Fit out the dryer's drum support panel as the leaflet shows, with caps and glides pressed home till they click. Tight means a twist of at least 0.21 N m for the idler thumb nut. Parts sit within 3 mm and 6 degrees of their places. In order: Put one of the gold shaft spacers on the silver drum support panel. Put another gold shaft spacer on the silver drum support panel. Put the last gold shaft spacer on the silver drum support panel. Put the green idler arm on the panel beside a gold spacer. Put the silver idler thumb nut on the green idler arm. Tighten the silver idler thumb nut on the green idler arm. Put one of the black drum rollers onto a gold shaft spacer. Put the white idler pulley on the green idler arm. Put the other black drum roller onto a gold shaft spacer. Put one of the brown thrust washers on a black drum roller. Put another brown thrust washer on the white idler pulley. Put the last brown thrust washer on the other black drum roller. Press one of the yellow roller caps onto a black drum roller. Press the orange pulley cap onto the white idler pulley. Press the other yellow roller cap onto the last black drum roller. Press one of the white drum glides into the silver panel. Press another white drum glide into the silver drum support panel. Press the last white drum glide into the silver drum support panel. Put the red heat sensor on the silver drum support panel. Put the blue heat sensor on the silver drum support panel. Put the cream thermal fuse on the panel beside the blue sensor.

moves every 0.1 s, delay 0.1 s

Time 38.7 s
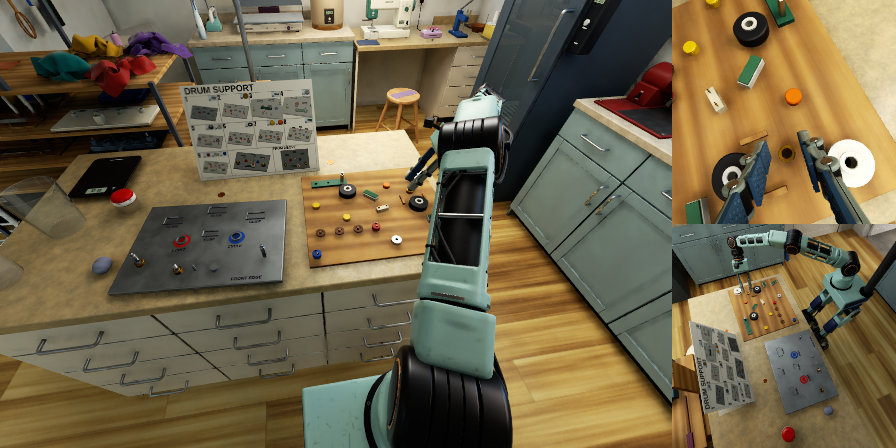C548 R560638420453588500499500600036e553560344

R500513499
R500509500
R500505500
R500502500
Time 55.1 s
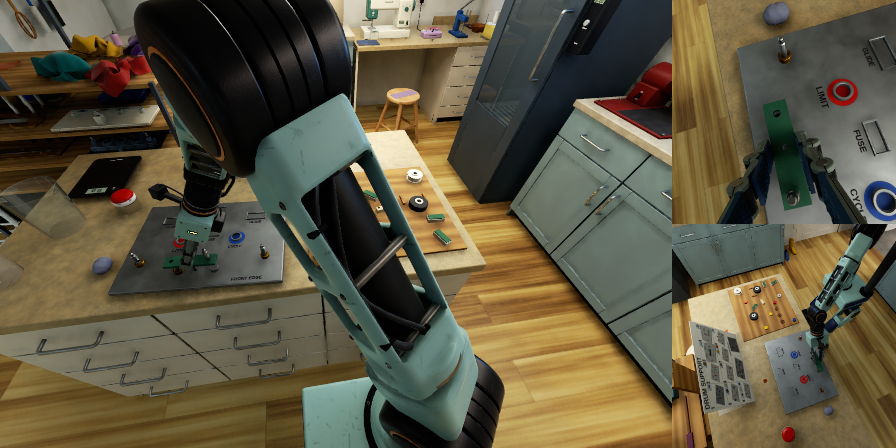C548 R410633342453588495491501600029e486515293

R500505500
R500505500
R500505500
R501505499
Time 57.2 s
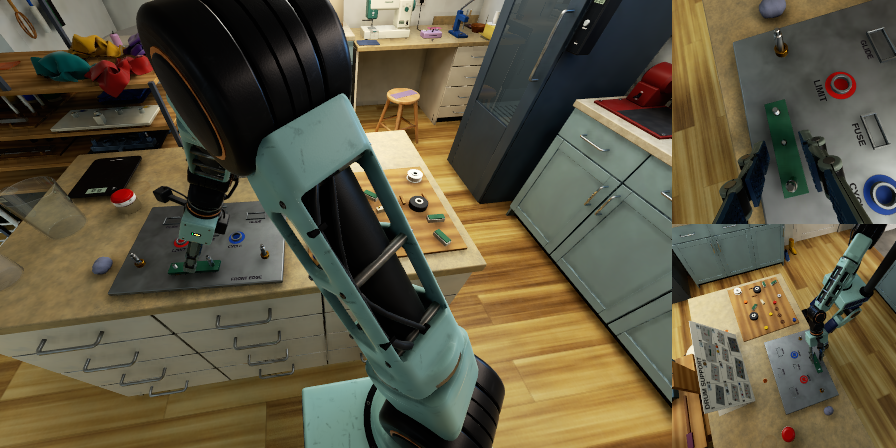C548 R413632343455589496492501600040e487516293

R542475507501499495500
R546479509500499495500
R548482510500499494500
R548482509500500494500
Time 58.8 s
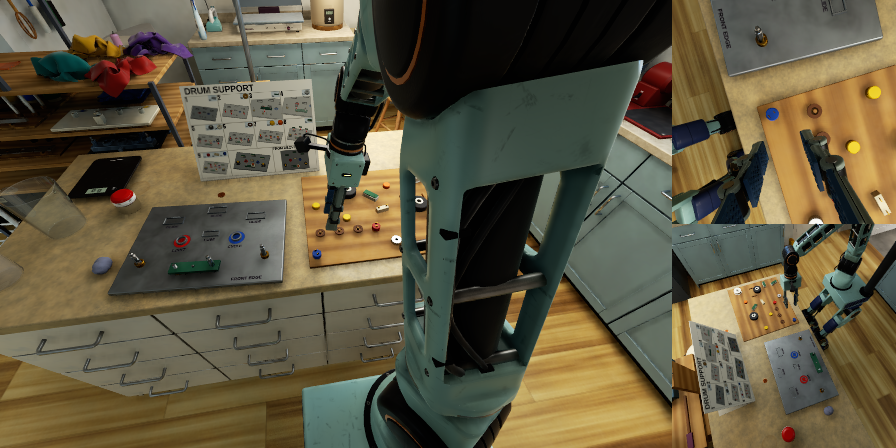C548 R500615360485599498488500599043e515503285

R549517509500500494500
R549518509501500494500
R547517509501499494500
R546518509501500494500
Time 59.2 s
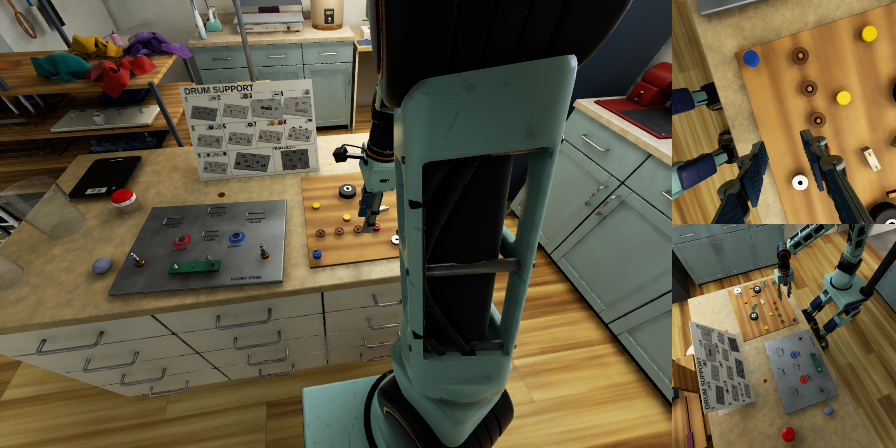C548 R519622364492600499487500599043e514505290

R542518508501500495500
R535516507501499496500
R526516505501500497500
R516515503501500498500
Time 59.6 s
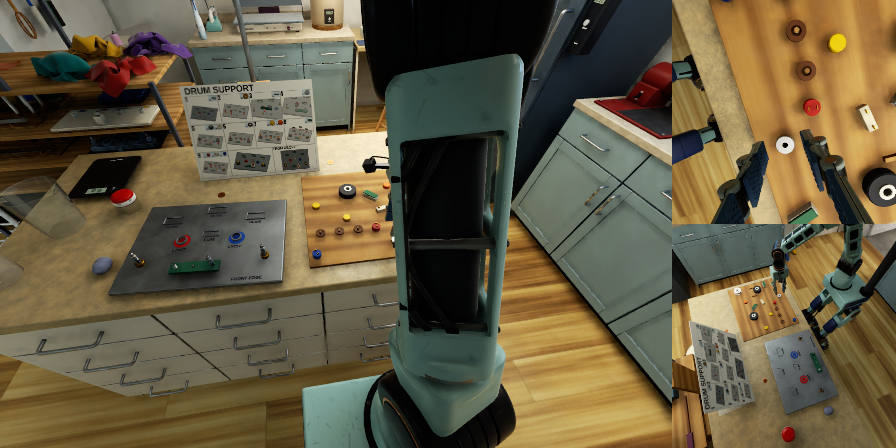C548 R536629367498600500486500599043e515508299

R509512502
R504507501500500499500
R501503500
hold
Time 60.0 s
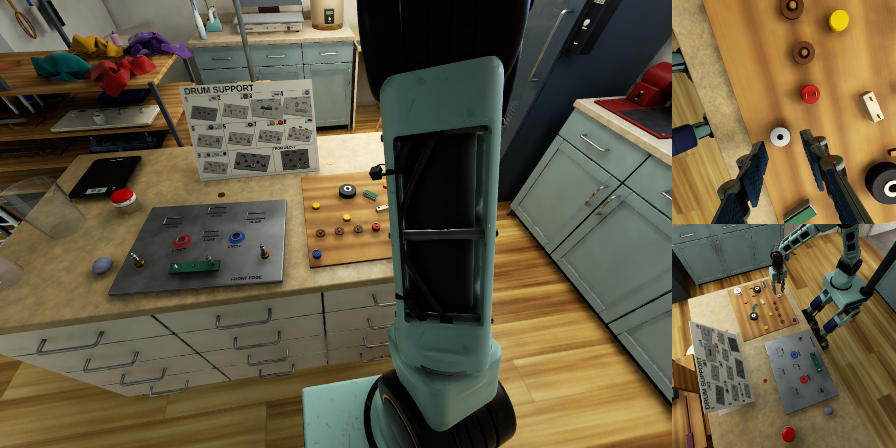C548 R540634368499600500486500599043e515510303

hold
hold
R500504499
R500509498
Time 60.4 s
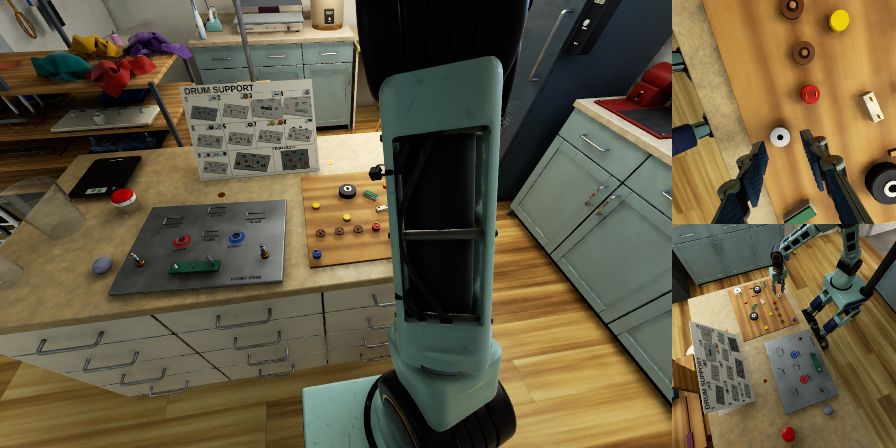C548 R540634368500600500486500599043e515510303

R500514497
R500517497
R500516498
R501513499
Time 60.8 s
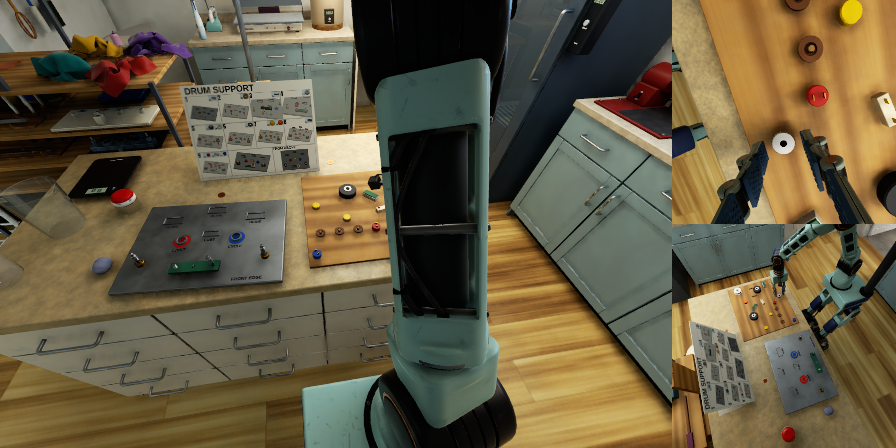C548 R540640367500600500486500599043e514512306

R500509499
R500505500
R500502500
R500501500
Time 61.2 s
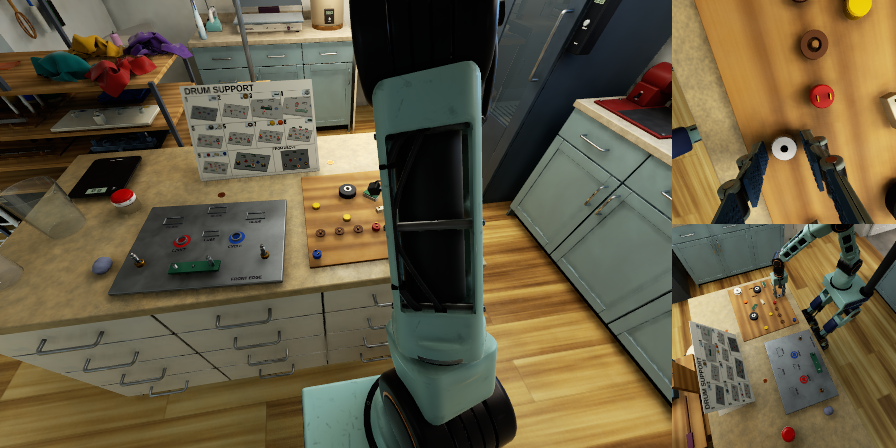C548 R540644366500600500486500599043e514513309

hold
R500500500500500500480
hold
hold
hold
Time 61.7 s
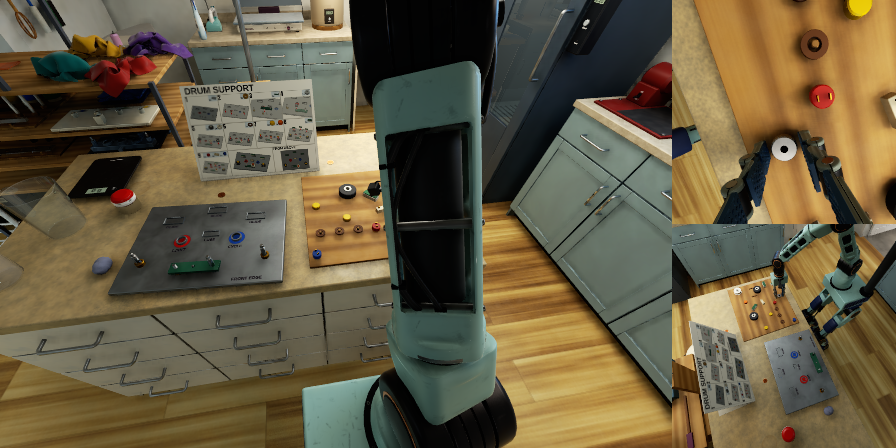C548 R540644366500600500486500599033e514513309

hold
hold
R500500500500500500492
hold
hold
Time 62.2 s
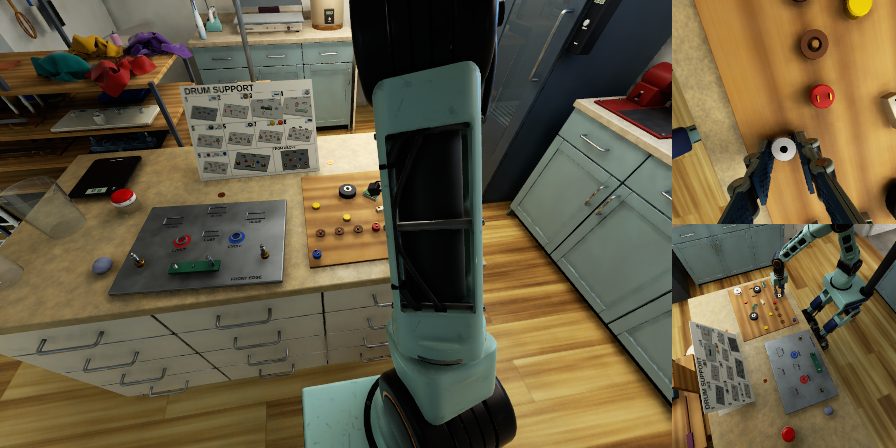C548 R540644366500600500486500599028e514513309

hold
hold
R499491500
R496482499500498500500
R481477497500493500500
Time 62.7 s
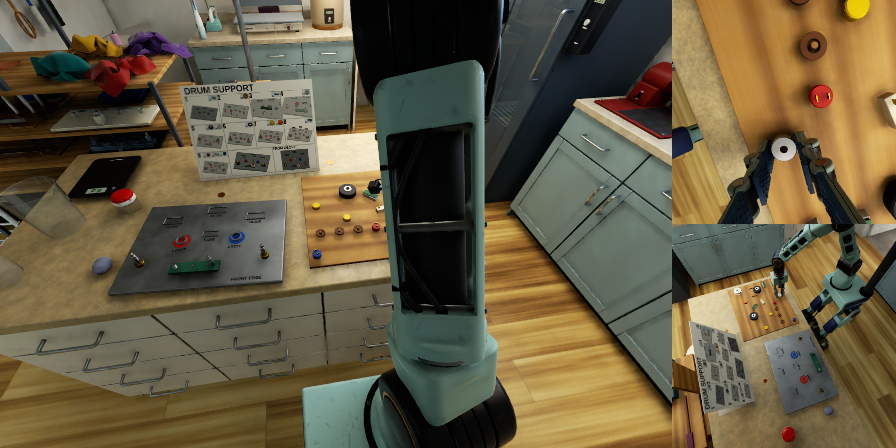C548 R540641366500600500486500599028e514513308

R465478494500488500500
R454483492500486500500
R449489491500485500500
R447493491499485500500
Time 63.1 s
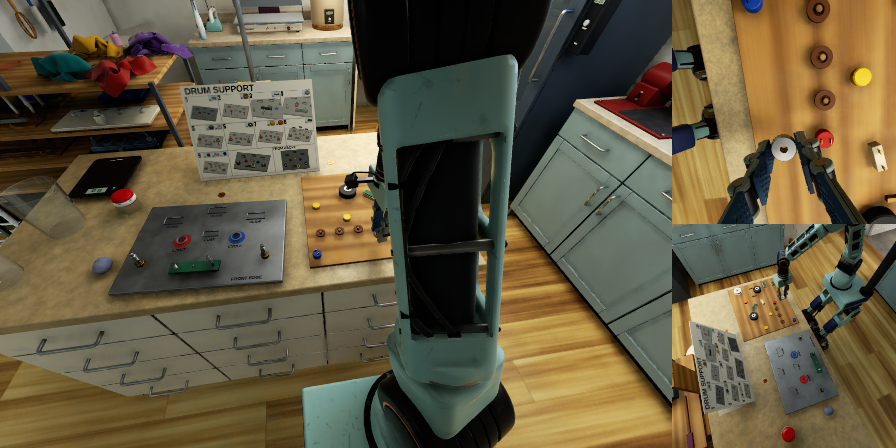C548 R524633364500600501468499595028e512508298

R447495491499485500500
R446495491500485501500
R447495491500485501500
R446494491500484501500
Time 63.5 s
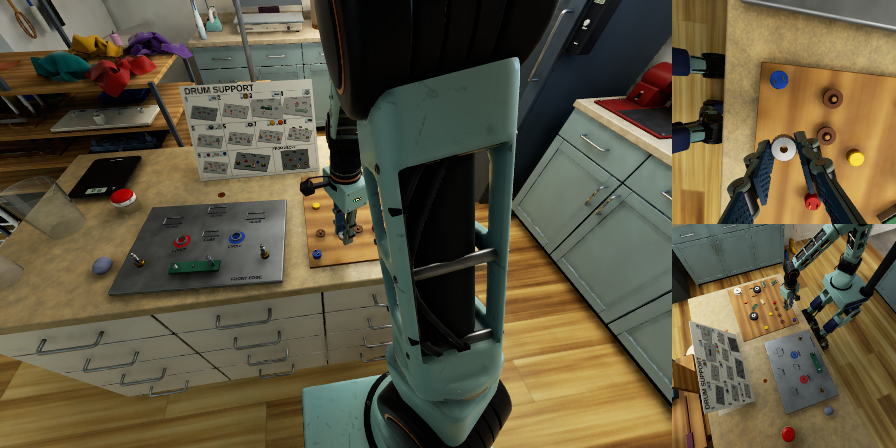C548 R500631359500600500447500585028e508506291

R446494491500485501500
R447495491499485501500
R447495491500485501500e482505497
R447495491500485500500
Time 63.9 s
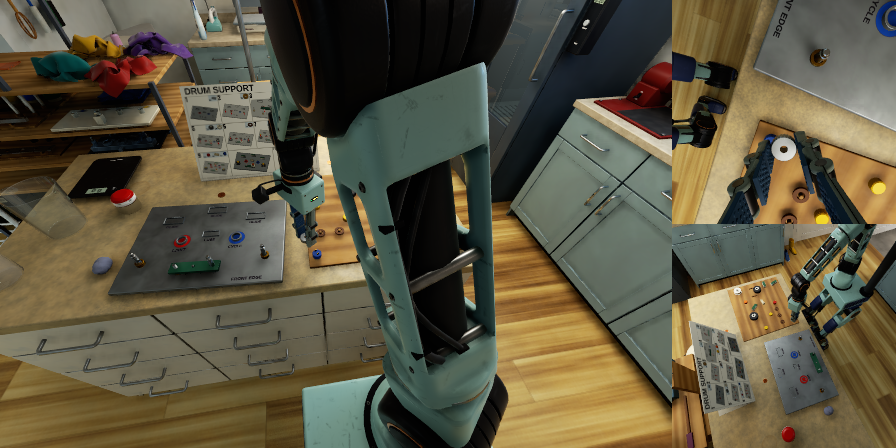C548 R477628355500600500429500570028e503507289

R446494490500485500500
R447495491500485501500
R446495491500484501500
R447494491500484501500
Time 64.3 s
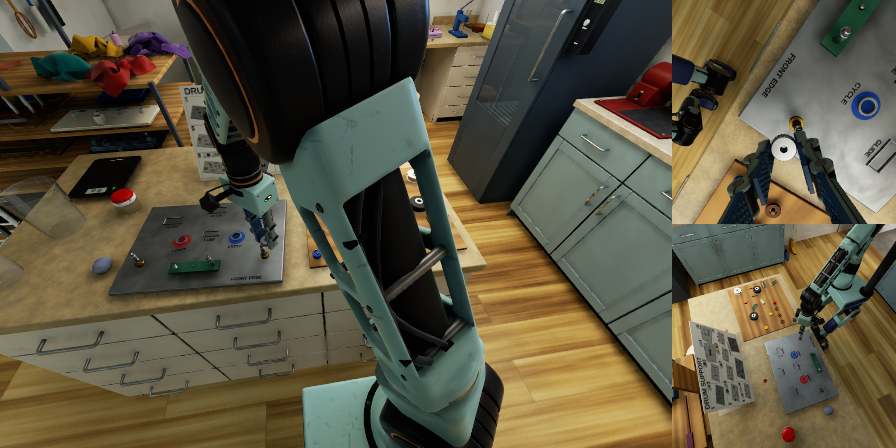C548 R450625350500600500413500549028e492511288

R447494491500485501500
R447495491500485501500
R447496491500485500500
R446498491500485500500
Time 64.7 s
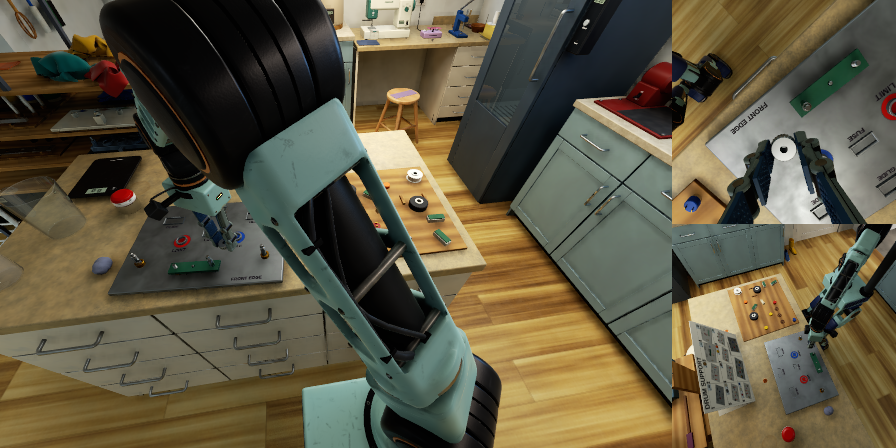C548 R429623347500600500405500530028e485515289

R446500490500485501500
R451504491500486501500
R456508493500487501500
R466515494500490501500
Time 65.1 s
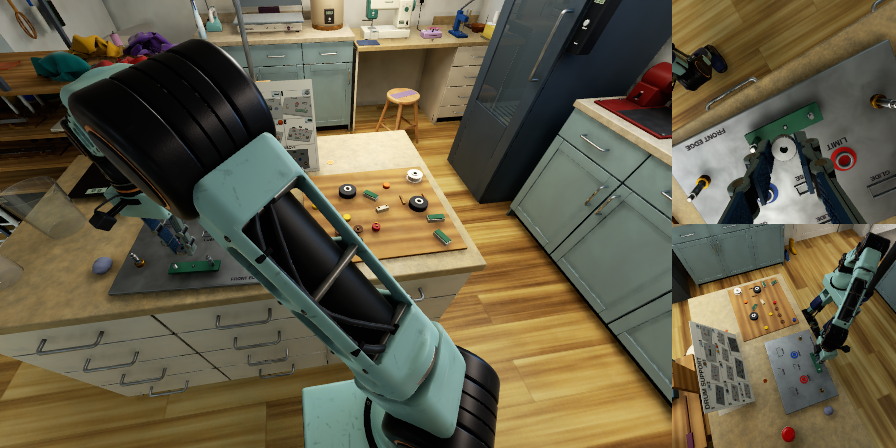C548 R407624342501600499400501508028e473524292

R477518496500493501500
R488516498
R496512500
R500506500
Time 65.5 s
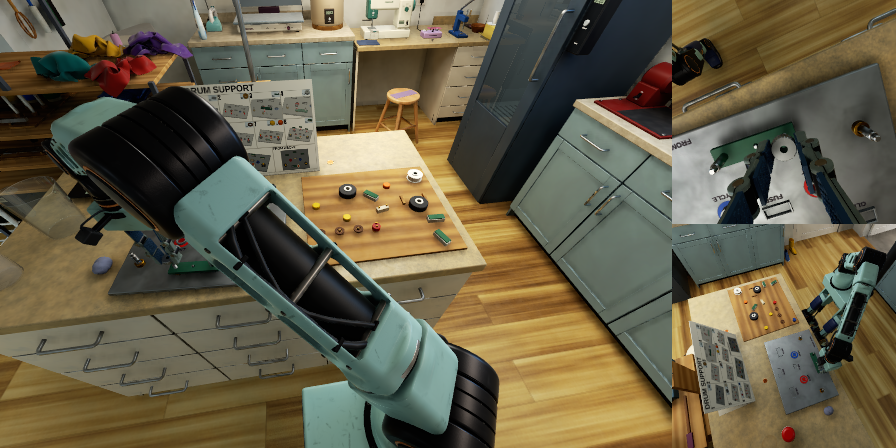C548 R398631341500600499400500499028e466532294

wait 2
R500500500
hold
R500502500
R501505500
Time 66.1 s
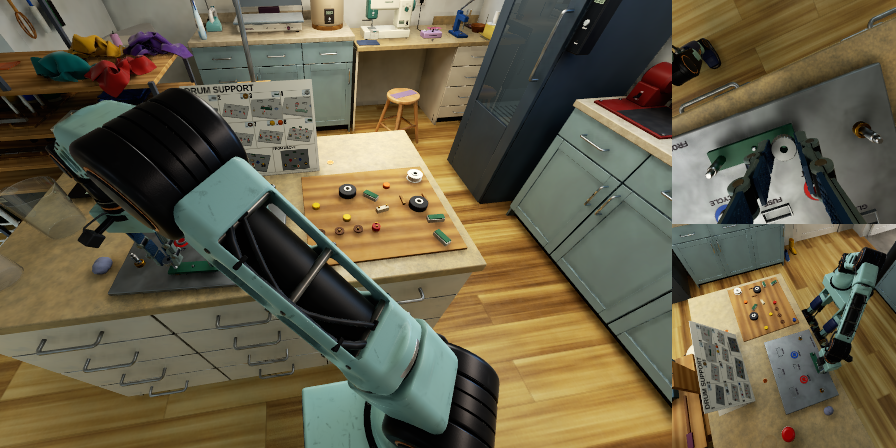C548 R398632341500600499400500500028e466532294

R501506500
R500506500
R500505500
R500505500
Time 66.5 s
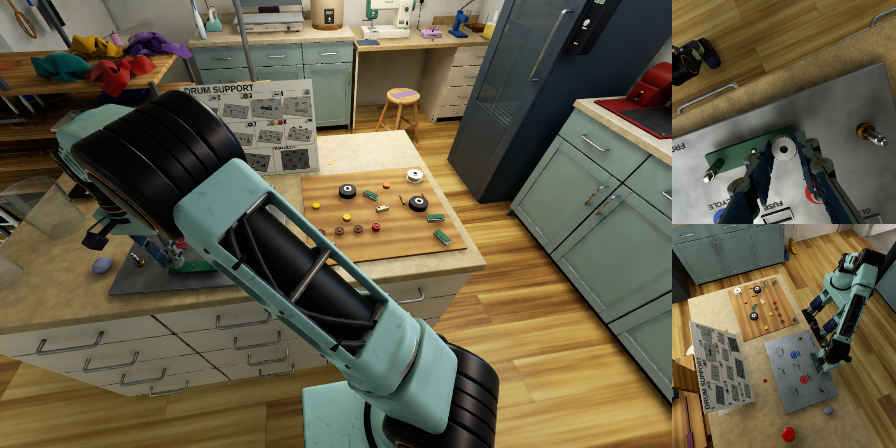C548 R398634341500600499400500500028e465533295

R500506500
R500506500
R500505500
R500500500
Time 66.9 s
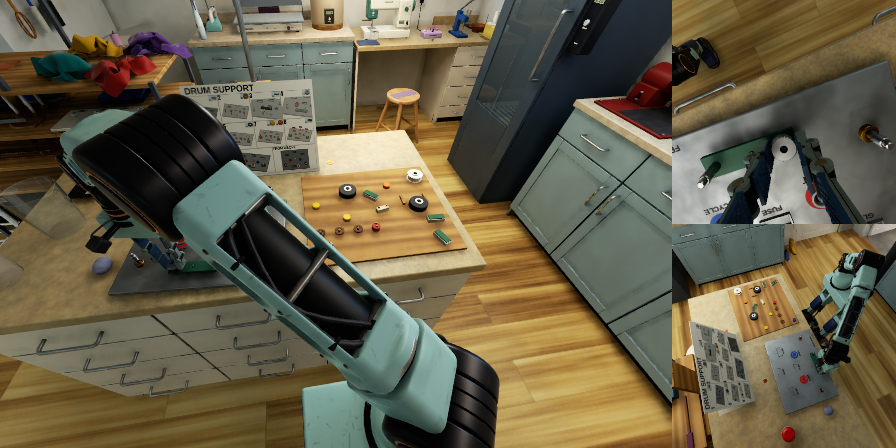C548 R398636341500600500400500500028e465534295

hold
hold
hold
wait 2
R500500499500523500504
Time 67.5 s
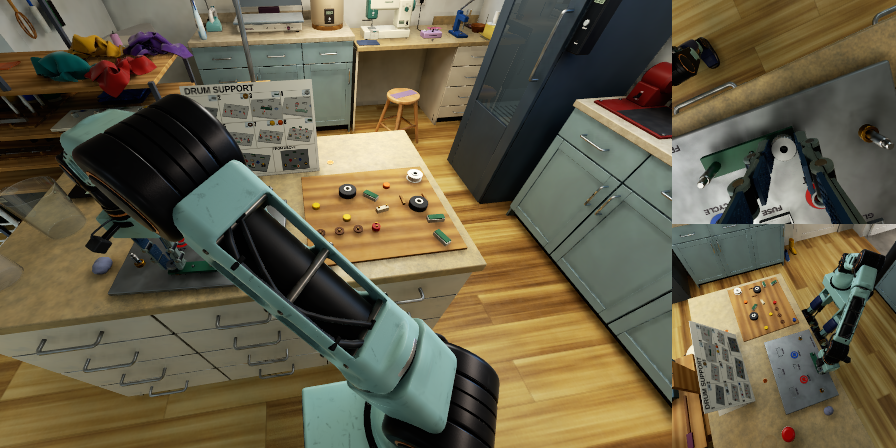C548 R398636341500600500400500500028e465534295

R500500499500545500500
R500500499500552500500
R500500499500553500500
R500500499500554500500
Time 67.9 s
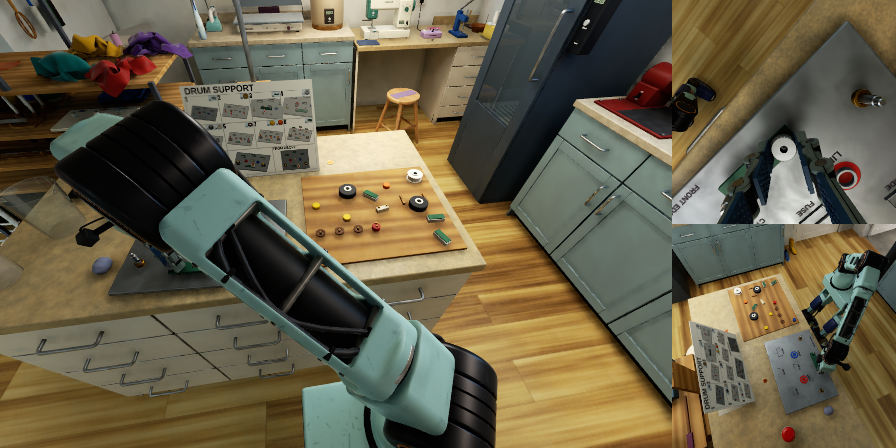C548 R398636341500600499414500551028e463534292

R500500499500553500500
R500499500500553500500
R500499500500550500500
R499499500500531499500
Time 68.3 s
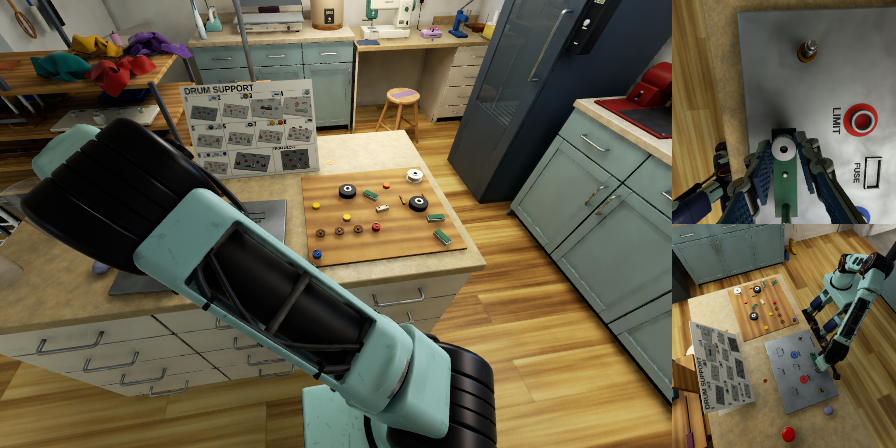C548 R398637341499600499479501598028e460536287

hold
hold
hold
R500499500500500501510
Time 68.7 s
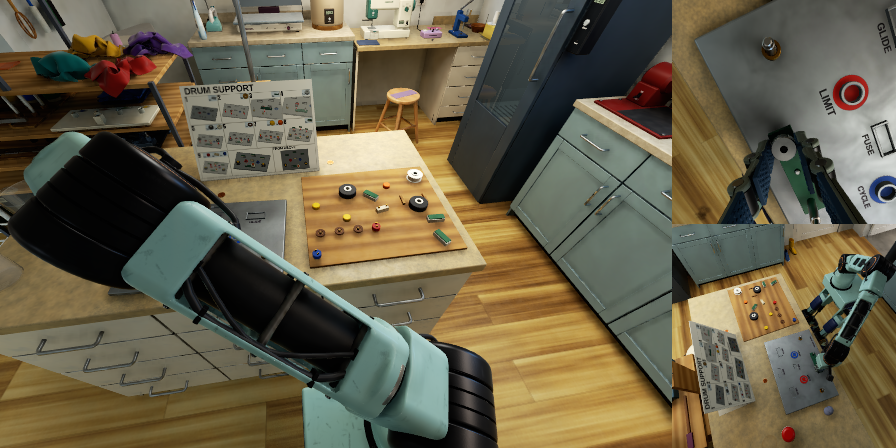C548 R398637341501600499506501600028e458537286

R500499500500500501508
hold
hold
R500501500500488500500
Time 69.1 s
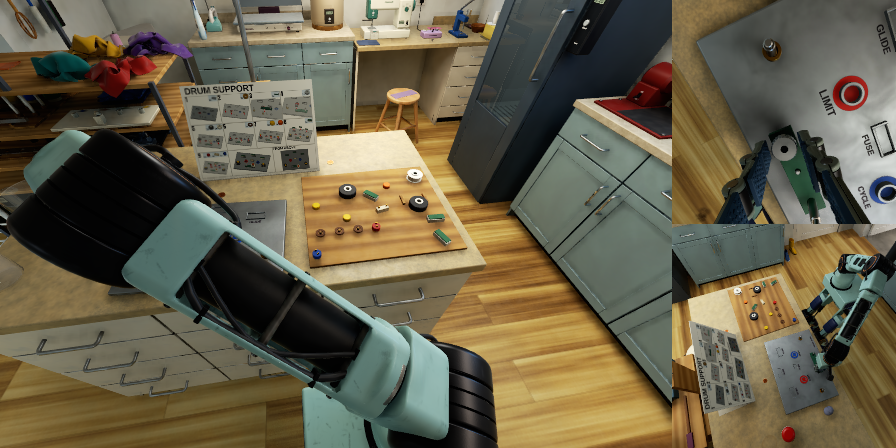C548 R398636341500600499506501600036e459536286

R500501500500466500500
R501500500500451500500
R500500500500447500500
R500500500500448500500
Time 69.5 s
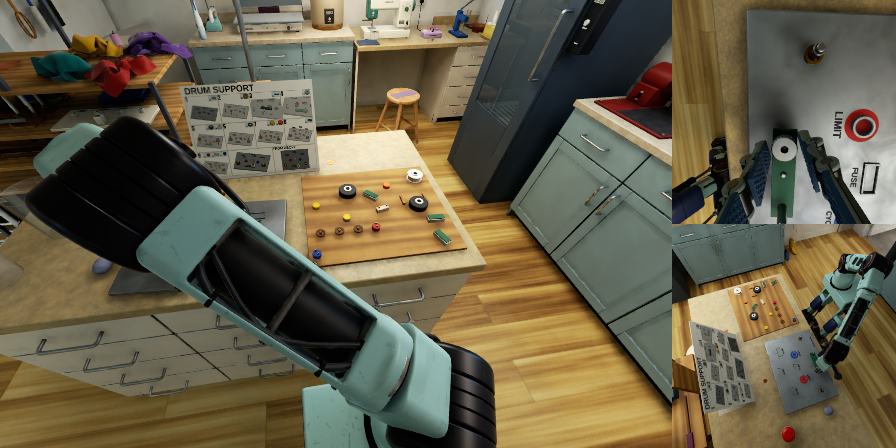C548 R398636341500600499453500588036e461535288

R500500500500447500500
R500500500500447500500
R500500500500447500500
R500500500500447500500
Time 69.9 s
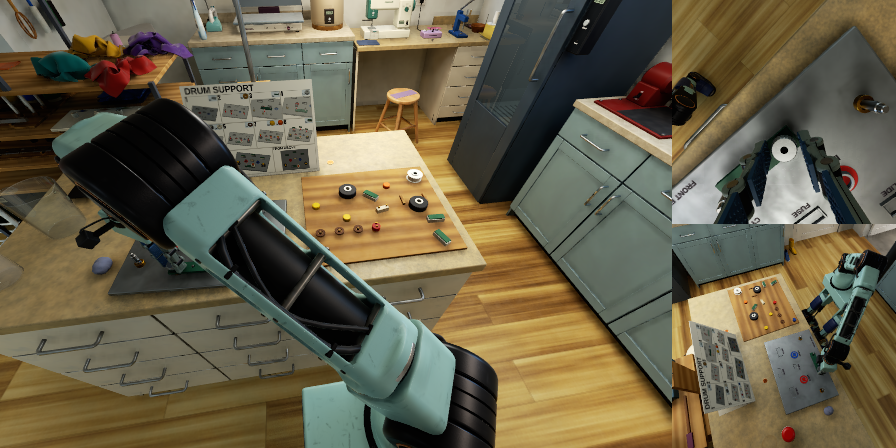C548 R398637341500600500404500527036e464534293

R500500500500447500500
R500500500500447500500
R500500500500447500500e505500509
R500500500499447500500
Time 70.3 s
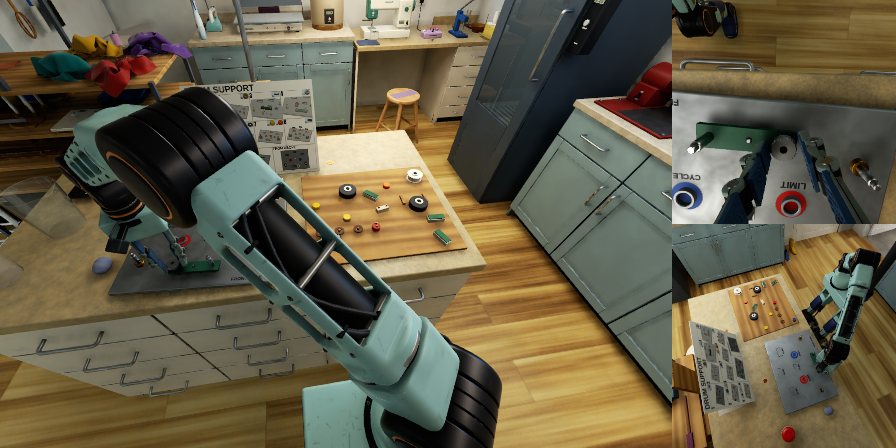C548 R398636341499600500420500440036e468533299

R500501500499447500500
R501501501500447500500
R500500500500447500500
R500500500500447500500
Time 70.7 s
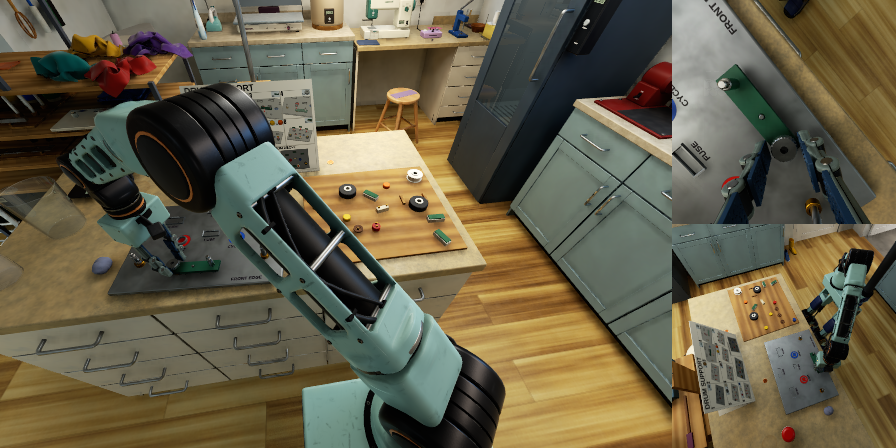C548 R398636341499600499479499402036e470534303

R500500500500447500500
R500500500500447500500
R500500500500447500500
R500501500500446500500
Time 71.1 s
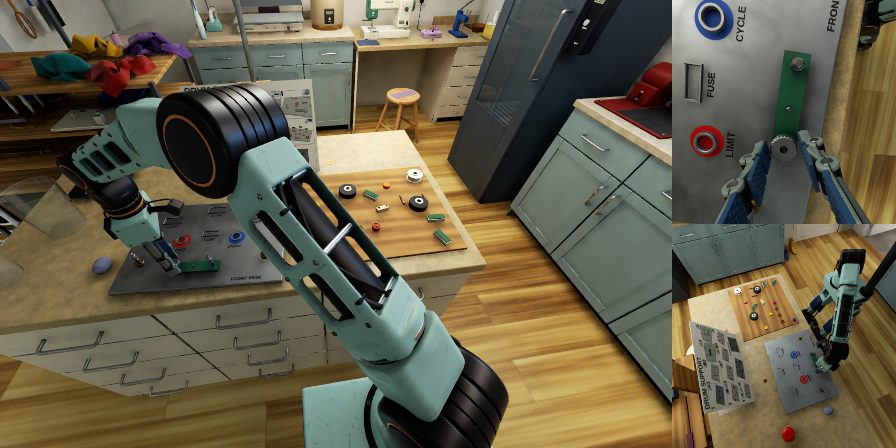C548 R398636341500600499556500417036e473535308

R500500500500446500500
R500500500500446500500
R500500500500447500500
R500501500500447500500
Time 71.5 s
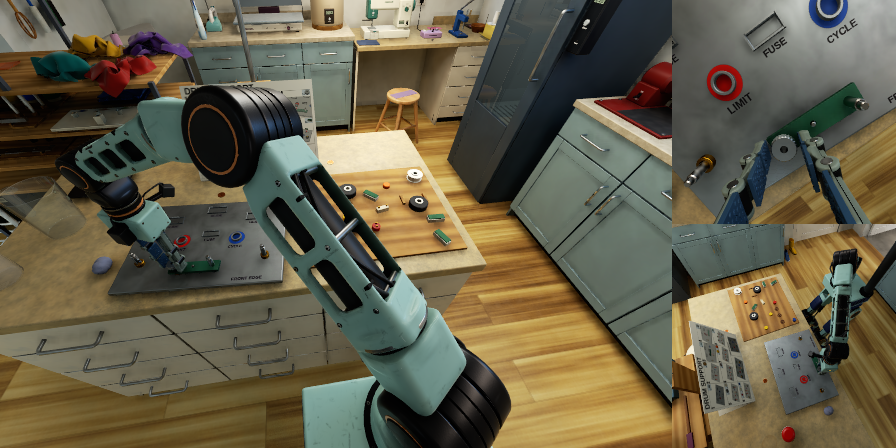C548 R398636341500600500599500485036e476536313

R500500500500447500500
R500500500500459500500
R500500500499481500500
hold
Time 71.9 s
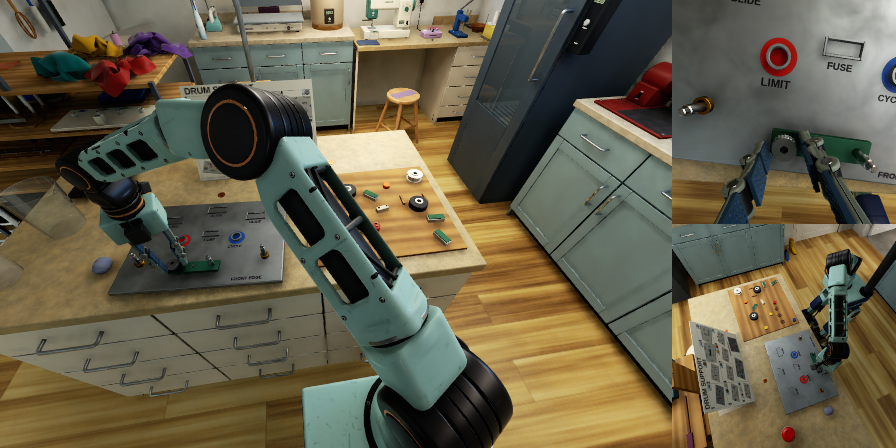C548 R398636341500600500587500550036e478539318

hold
R500500499500501500488
hold
R500500500
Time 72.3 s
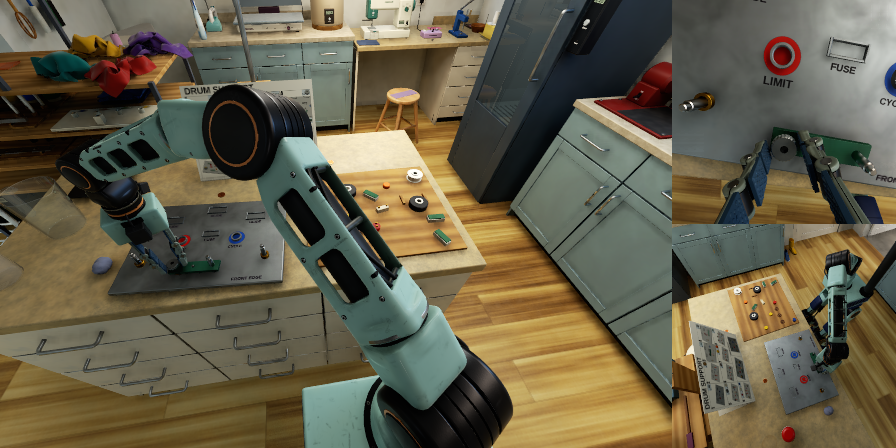C548 R398636341500600499586500551032e478539318

hold
hold
R500500500500500500494
R500500500500512500500
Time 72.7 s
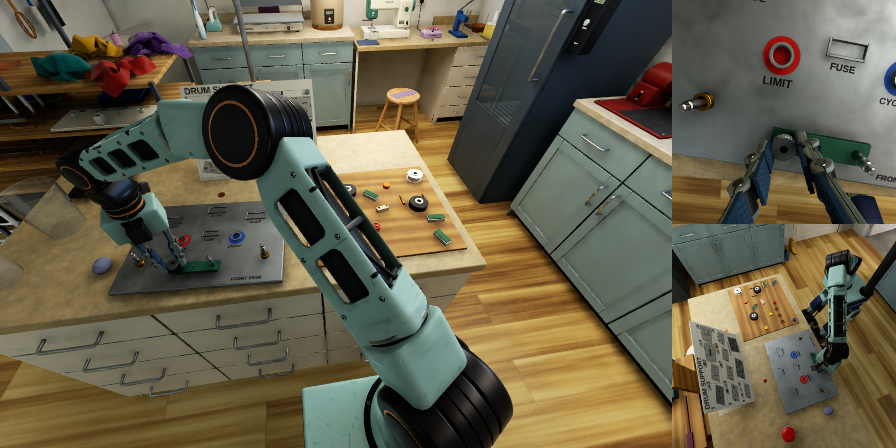C548 R398636341500600499586500551028e478539318

R500500500500534500500
R500500500501549500500
R500500500501552500500
R500500500500553500500
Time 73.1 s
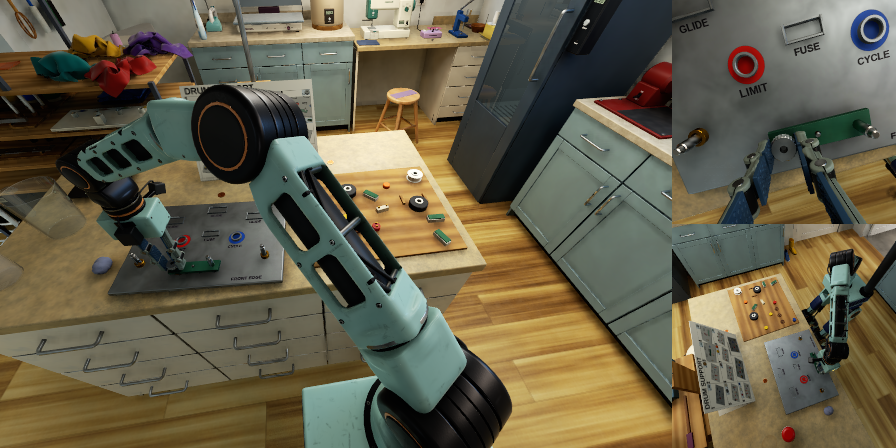C548 R398636341500600499600500499028e477538315

R500500500500553500500
R500500500500554500500
R500500500500554500500
R500500500500553499500
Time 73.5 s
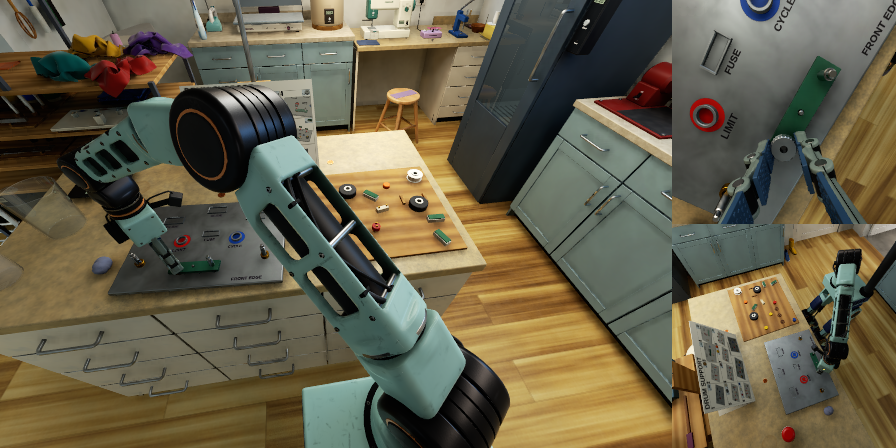C548 R398637341499600499568500426028e474535311

R501499500500553499500
R501499500500553500500
R501499500500554500500
R501499500500553499500
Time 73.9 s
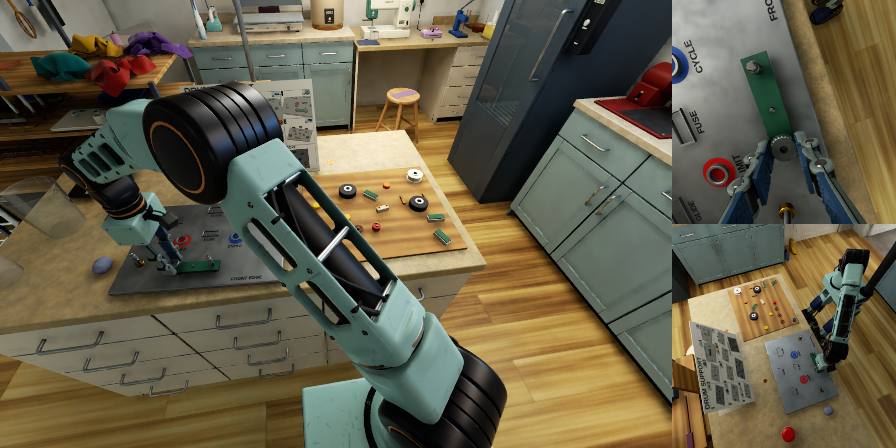C548 R398637341499600499493499400028e472534305

R501499500500553499500
R501499499500552500500
R501499499500552500500
R500499499500554499500
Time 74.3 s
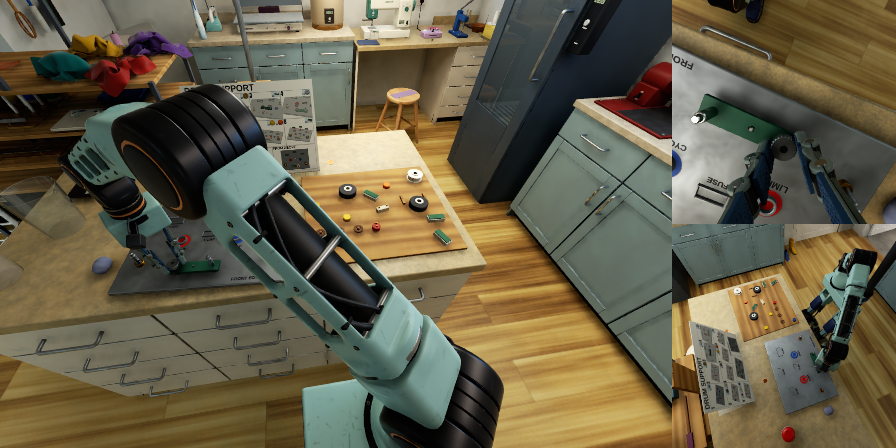C548 R398637341499600500423499436028e469533300

R500499499500554500500e490501485
R500499499500553500500
R500499499500553500500
R500499499500553500500
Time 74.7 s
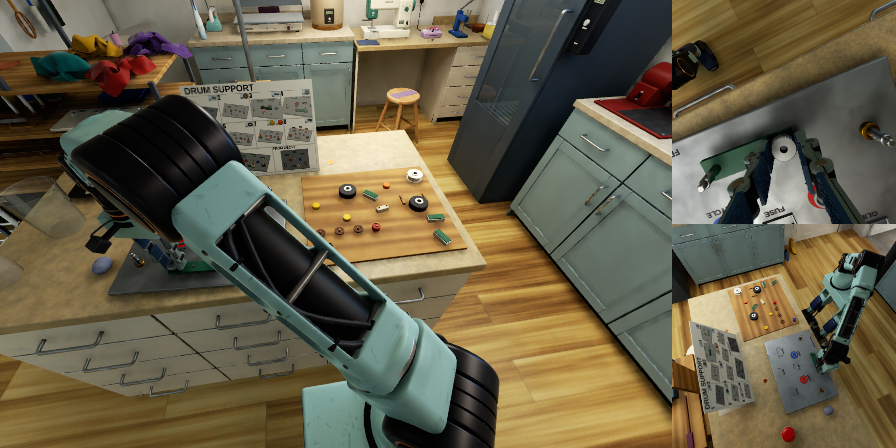C548 R398637341499600499401500513028e465534295

R500499499500553500500
R500499499500553500500
R499499499500554500500
R499499499500554500500
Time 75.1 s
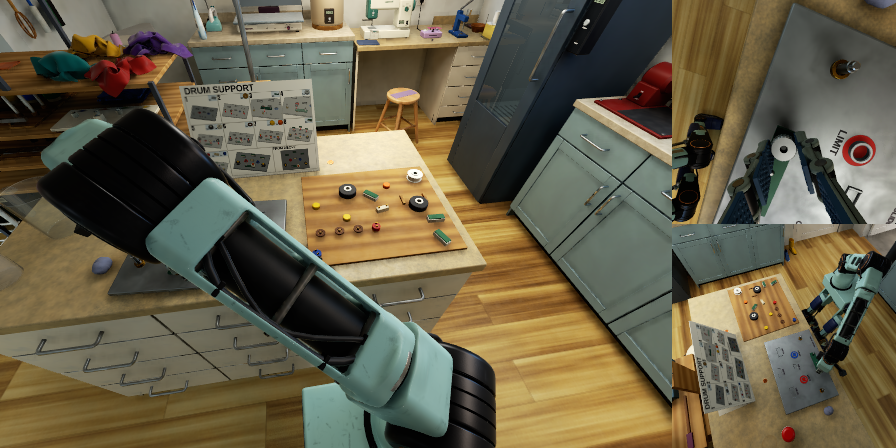C548 R398637341500600500441500581028e462535290

R499499499500554500500
R499498499500541500500
R499498500500519500500
hold
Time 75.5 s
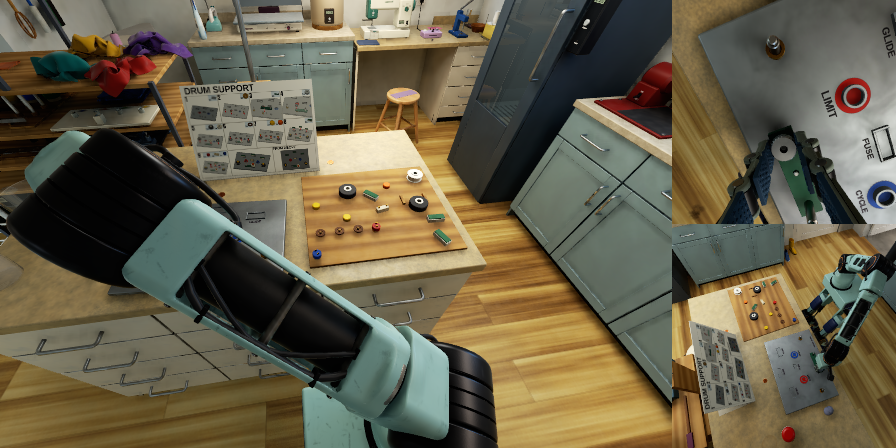C548 R398637341500600500505500600028e459536286

R499498500500500500500
hold
hold
R499498500500500500510
R499498500500500500508
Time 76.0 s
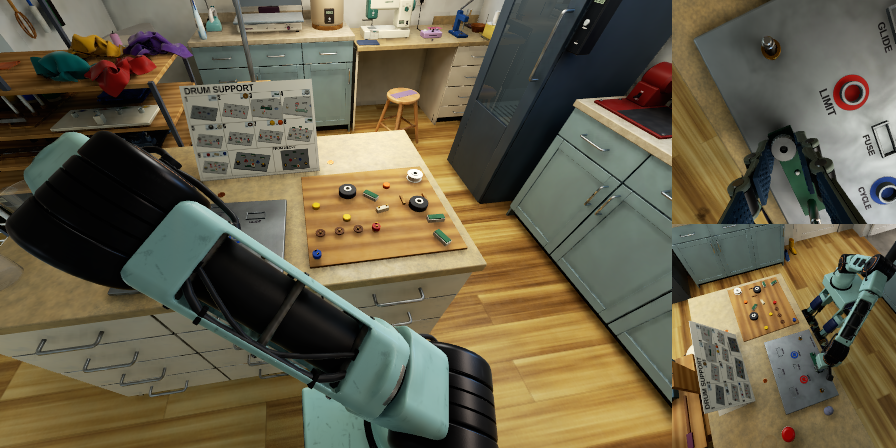C548 R398637341500600499506501600028e459537286

hold
R501501500500499500500
R501501500500487500500
R500501500500466500500
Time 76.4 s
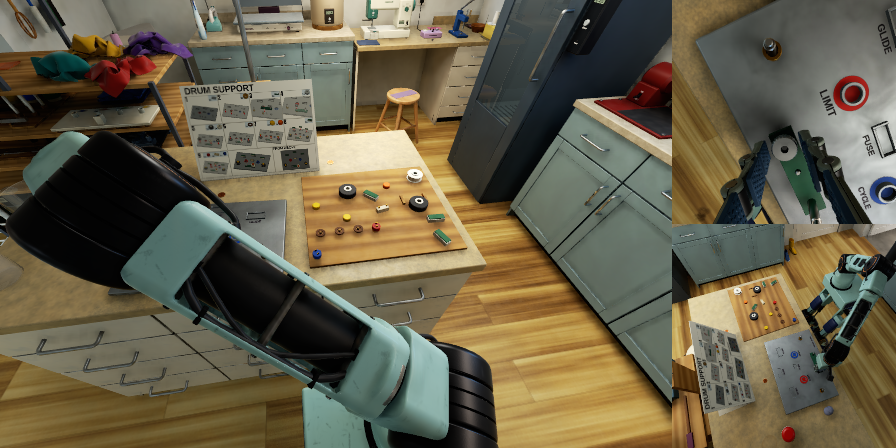C548 R398637341500600500503500600038e459537286

R500500501500452500500
R500500501500447500500
R500500500500447500500
R500500500500446500500
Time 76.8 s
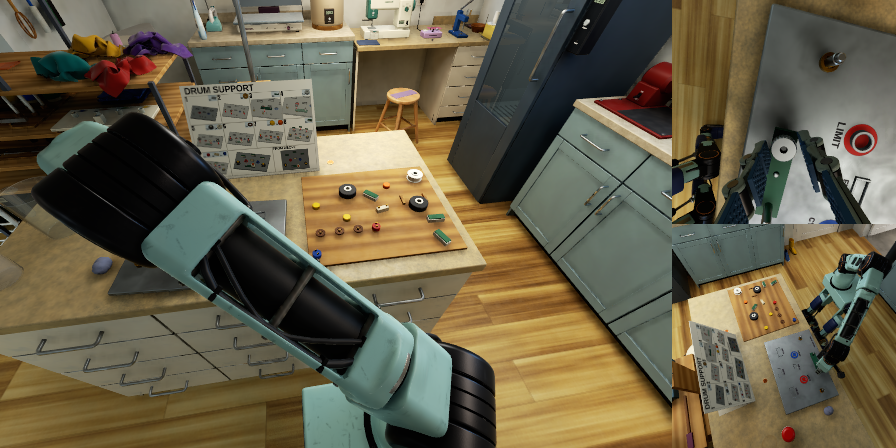C548 R398637341500600500437500577036e461535289

R500500500499447500500
R501500500499447500500
R500500500500447500500
R500500500500446500500
